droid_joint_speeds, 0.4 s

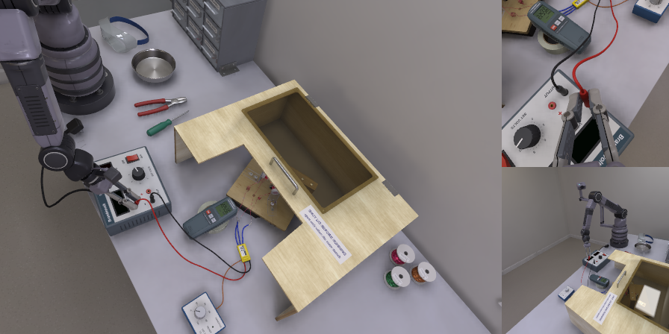R joints 17 53 107 92 35 29, 505 -40 132, 46 45 -76, 74 -67 6, 9. Camera 862 -101 868, -34 42 -84, 56 81 18

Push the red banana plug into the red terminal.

[0.13, 0.14, 0.49, 0.94, 0.79, -0.97, 1.00]
